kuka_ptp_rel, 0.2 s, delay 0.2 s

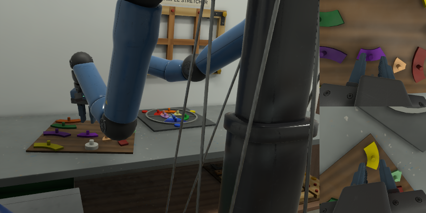R joints -31 48 49 0 -97 76, 604 104 75, 0 0 -100, -71 -71 0, 28. L joints 14 11 110 9 -112 -39, 507 288 77, 18 -10 -98, -49 -87 0, 28. Torso joints 676. Base. Camera -544 402 409, 90 -35 -26, -35 -94 4

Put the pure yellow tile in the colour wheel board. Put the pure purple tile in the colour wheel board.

R: PTP_REL {A1 0.02, A2 0.20, A3 -3.43, A4 0.01, A5 3.23, A6 -0.01}
L: PTP_REL {A1 0.26, A2 -0.84, A3 -2.03, A4 0.06, A5 2.75, A6 -0.66}
